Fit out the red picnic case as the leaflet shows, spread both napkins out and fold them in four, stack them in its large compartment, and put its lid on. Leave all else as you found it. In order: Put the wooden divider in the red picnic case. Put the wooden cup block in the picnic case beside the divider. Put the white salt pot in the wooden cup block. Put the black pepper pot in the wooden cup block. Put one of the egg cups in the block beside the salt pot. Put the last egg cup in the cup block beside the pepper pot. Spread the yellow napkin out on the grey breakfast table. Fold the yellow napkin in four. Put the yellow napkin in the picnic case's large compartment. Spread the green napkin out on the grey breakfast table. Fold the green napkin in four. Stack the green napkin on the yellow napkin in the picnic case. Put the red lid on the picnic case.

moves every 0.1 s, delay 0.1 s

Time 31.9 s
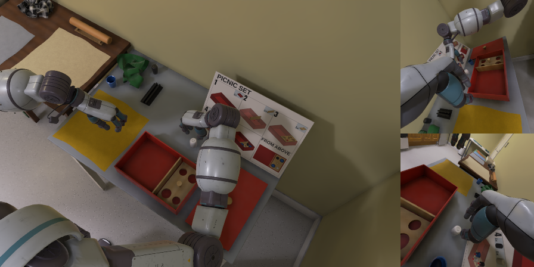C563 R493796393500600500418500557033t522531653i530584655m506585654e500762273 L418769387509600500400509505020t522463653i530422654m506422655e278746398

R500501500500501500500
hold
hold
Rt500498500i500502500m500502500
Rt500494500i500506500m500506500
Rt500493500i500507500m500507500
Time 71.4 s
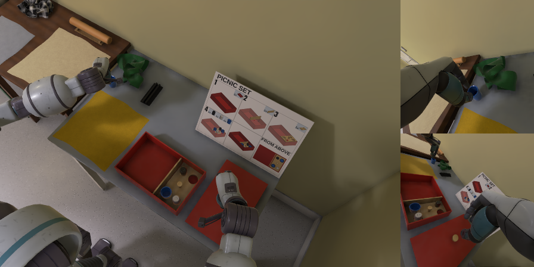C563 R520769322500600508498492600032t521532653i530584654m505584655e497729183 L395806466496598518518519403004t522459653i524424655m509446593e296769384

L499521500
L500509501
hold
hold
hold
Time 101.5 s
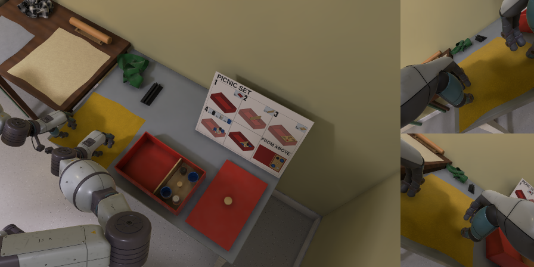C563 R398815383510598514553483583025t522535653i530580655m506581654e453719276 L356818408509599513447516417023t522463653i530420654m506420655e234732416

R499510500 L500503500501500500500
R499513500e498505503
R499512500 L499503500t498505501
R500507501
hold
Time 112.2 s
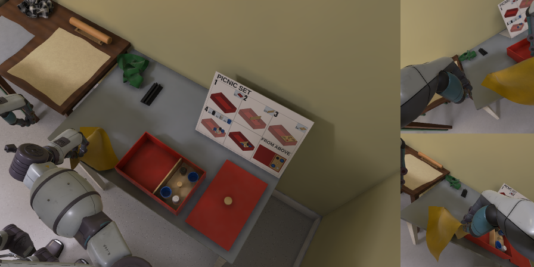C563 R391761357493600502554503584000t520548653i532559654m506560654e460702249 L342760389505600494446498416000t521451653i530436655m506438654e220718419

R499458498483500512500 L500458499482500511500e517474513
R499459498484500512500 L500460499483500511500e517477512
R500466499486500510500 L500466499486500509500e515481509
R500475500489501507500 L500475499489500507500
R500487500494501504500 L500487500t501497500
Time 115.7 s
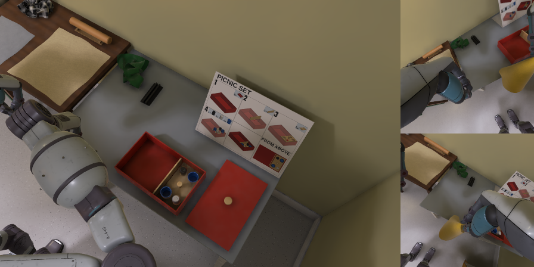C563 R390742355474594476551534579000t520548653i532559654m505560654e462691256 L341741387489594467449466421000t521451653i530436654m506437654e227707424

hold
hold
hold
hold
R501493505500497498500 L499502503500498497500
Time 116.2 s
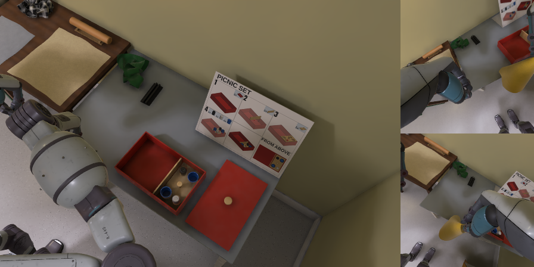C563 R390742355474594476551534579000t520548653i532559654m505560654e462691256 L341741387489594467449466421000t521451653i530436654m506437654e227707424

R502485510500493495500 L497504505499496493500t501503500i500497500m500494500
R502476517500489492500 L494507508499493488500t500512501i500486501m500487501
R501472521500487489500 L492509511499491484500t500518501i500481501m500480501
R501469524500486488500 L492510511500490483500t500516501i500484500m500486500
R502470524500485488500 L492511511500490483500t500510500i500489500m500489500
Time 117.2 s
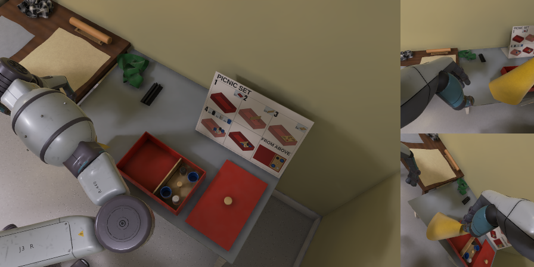C563 R394720377518596476521520596000t519549653i532559654m505560654e459678282 L339750396543585471463487408036t521470653i530414655m506414654e191713407

R503494528501485488500 L506516513499490482500
R503496530501485488500 L508518513499490483500
R504497531501485488500 L510518514500490483500
R503498531501485488500 L510518514500489482500e493522484
R503499530501485489500 L511517513499489482500
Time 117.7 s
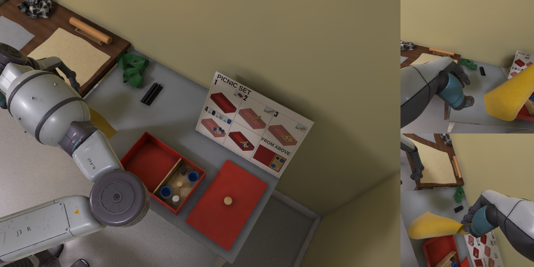C563 R397718392542590485499517599000t519549652i532559654m505560654e456676294 L344757404570569480477496403037t521470653i530414655m506414654e184721398

R504499530501485489500 L510518513499489483500
R503499529501486489500e494493515 L510518512500490483500
R503499524501488491500 L509515511500492486500
R502499517501491493500 L507510508500494489500
R502500508 L504505504500496494500
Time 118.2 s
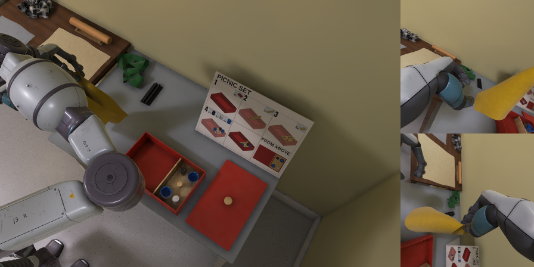C563 R399717405558581497480518596000t519549652i532559654m505560654e453673301 L348764410587549491490500401037t521470653i530414655m506413654e184735390

hold
hold
hold
hold
hold
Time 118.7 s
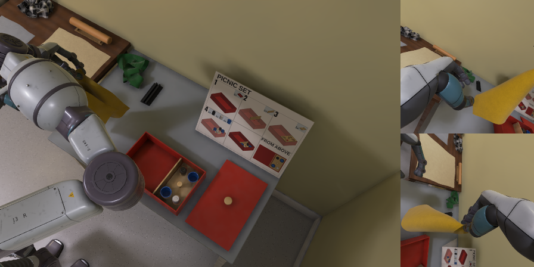C563 R399717406559581498479517596000t519549652i532559654m505560654e453673301 L349764410588547493492500400037t521470653i530414655m506414654e185737389

hold
hold
R499499500
hold
hold
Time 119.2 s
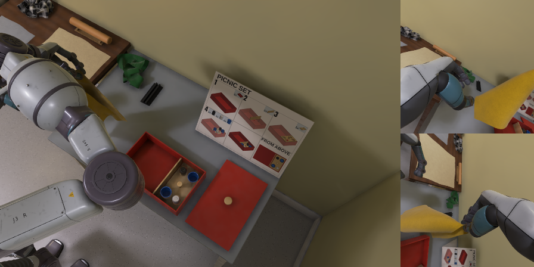C563 R399716406559581498479517596000t519549652i532559654m505560654e453673301 L349764410588547493492500400037t521470653i530414655m506414654e185737389

hold
hold
hold
hold
hold
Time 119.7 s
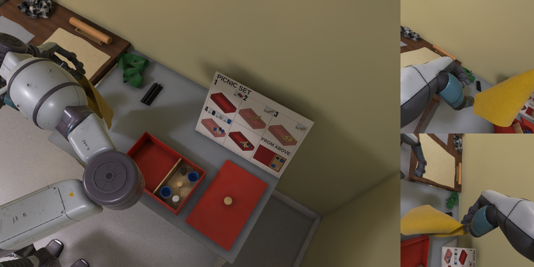C563 R399717406559581498479517596000t519549652i532559654m505560654e453673301 L349764410588547493492500400037t521470653i530414655m506414654e185737389

hold
hold
hold
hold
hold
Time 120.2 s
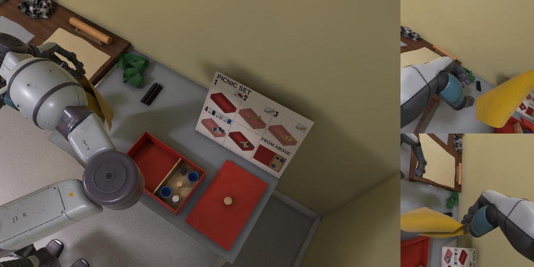C563 R399717406559581498479517596000t519549652i532559654m505560654e453673301 L349764410588547493492500400037t521470653i530414655m506414654e185737389

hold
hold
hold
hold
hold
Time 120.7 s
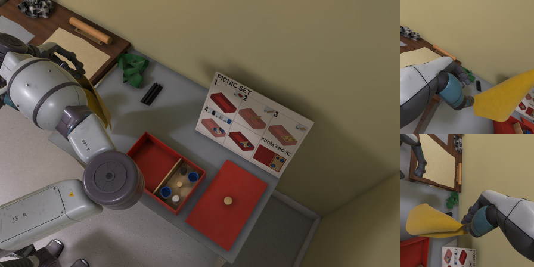C563 R399717406559581498479517596000t519549652i532559654m505560654e453673301 L349764410588547493492500400037t521470653i530414655m506414654e185737389

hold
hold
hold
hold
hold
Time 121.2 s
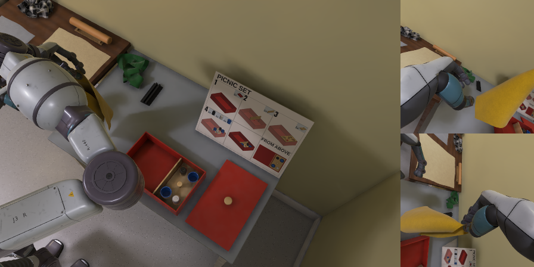C563 R399717406559581498479517596000t519549652i532559654m505560654e453673301 L349764410588547493492500400037t521470653i530414655m506414654e185737389

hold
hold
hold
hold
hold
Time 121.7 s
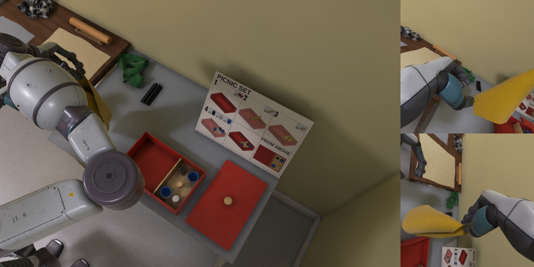C563 R399717406559581498479517596000t519549652i532559654m505560654e453673301 L349764410588547493492500400037t521470653i530414655m506414654e185737389

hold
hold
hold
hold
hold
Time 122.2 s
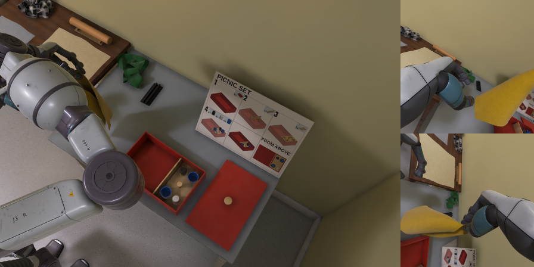C563 R399717406559581498479517596000t519549652i532559654m505560654e453673301 L349764410588547493492500400037t521470653i530414655m506414654e185737389

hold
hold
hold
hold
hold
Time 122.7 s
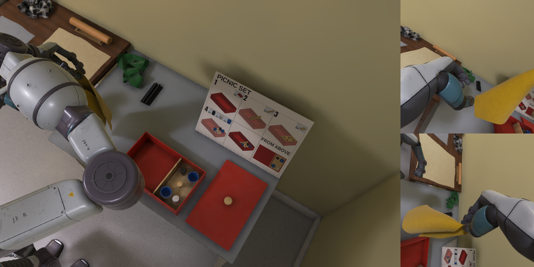C563 R399717406559581498479517596000t519549652i532559654m505560654e453673301 L349764410588547493492500400037t521470653i530414655m506414654e185737389

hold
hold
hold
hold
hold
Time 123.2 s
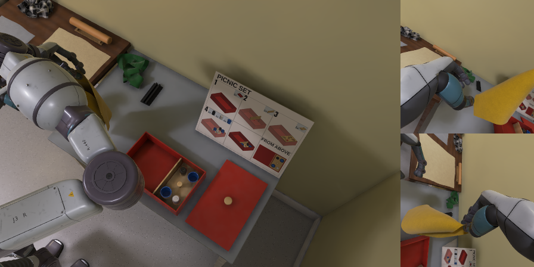C563 R399717406559581498479517596000t519549652i532559654m505560654e453673301 L349764410588547493492500400037t521470653i530414655m506414654e185737389

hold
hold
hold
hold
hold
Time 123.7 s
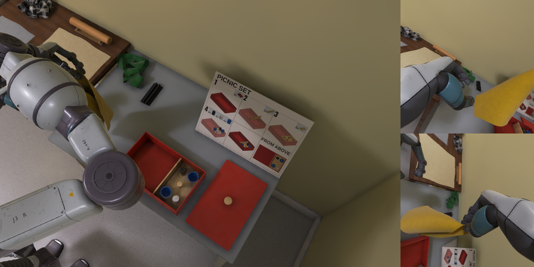C563 R399717406559581498479517596000t519549652i532559654m505560654e453673301 L349764410588547493492500400037t521470653i530414655m506414654e185737389

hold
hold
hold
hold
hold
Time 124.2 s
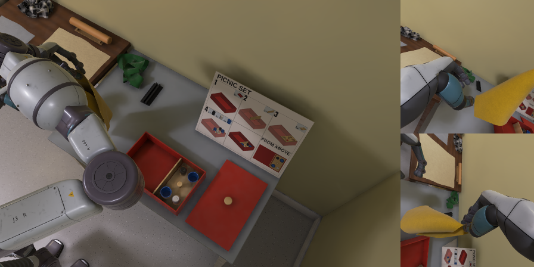C563 R399717406559581498479517596000t519549652i532559654m505560654e453673301 L349764410588547493492500400037t521470653i530414655m506414654e185737389

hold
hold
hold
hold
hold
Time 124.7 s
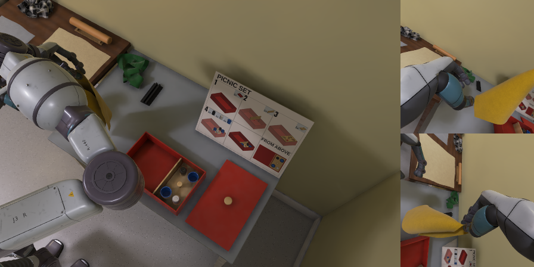C563 R399717406559581498479517596000t519549652i532559654m505560654e453673301 L349764410588547493492500400037t521470653i530414655m506414654e185737389

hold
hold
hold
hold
R503500502500503501500
R505500504501508502500
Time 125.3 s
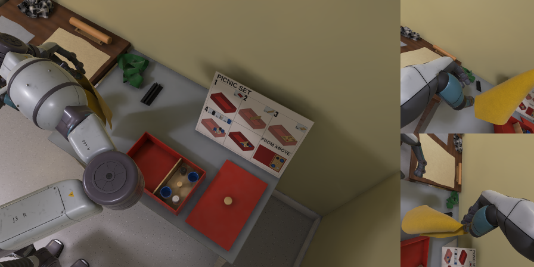C563 R399717406558581497480517597000t519549652i532559654m505560654e453673301 L349764410588547493492500400037t521470653i530414655m506414654e185737389

R508500506502513503500 L500501500
R510500508502516504500
R512499509502517504500
R512499508502518504500
R512499508502518504500e495499510
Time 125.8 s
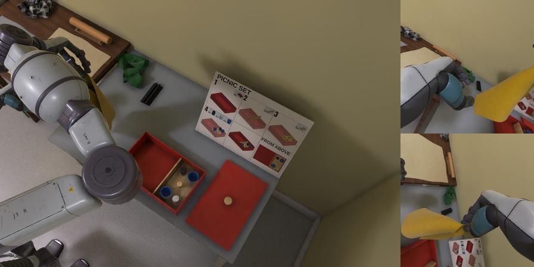C563 R404717409550585485506514599000t519549652i532559654m505560654e451675305 L349765410588547493492500400037t521470653i530414655m506414654e185737389

R512499508502518505500e495499510
R512499508502519505500e496500509
R511500507502519505500e496502510
R511499508502518504500
R512499508503518504500
